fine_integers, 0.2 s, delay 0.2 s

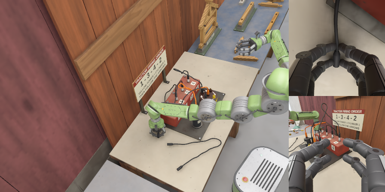R 492 -276 241, 50 86 -5, 87 -50 0, 23, tips 19 -20 147, 18 20 146, -18 19 147, -18 -20 147. L 634 438 8, 2 0 -100, -77 -64 -2, 3, tips 18 9 145, 18 -9 145, -18 -13 146, -18 12 146. Base. Camera -132 1077 1423, 54 -42 -73, -73 -66 -16
49228,-27558,24115,-16327,-9467,-15494,2347,1866,-1988,14654,1842,1959,14649,-1842,1947,14704,-1842,-1976,14673,63390,43834,802,-28341,13302,-204,262,1841,945,14516,1842,-916,14529,-1842,-1281,14585,-1843,1186,14576,0,0,0

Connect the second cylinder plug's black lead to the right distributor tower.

49229,-27566,24119,-16325,-9485,-15507,2358,1800,-1976,14703,1842,2034,14642,-1842,1976,14650,-1842,-1975,14699,62813,43876,500,-28688,12782,-31,1820,1842,1830,14665,1842,-1824,14669,-1842,-1812,14646,-1842,1773,14633,12,-13,0
